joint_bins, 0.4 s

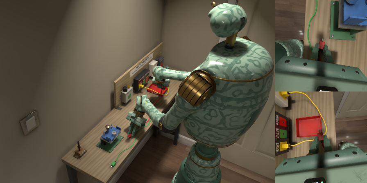R joints 30 9 -36 73 35 -121 140, 487 -242 949, 16 -48 -86, -95 -32 1, 17. L joints 20 -6 -25 63 17 -118 157, 403 182 871, -1 49 -87, 100 2 0, 17. Torso joints 524. Base. Camera -317 1005 1982, 51 -62 -59, -76 -65 2

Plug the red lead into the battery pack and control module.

128 128 128 128 128 128 128 0 126 127 130 133 128 124 128 0 128 128 128 128
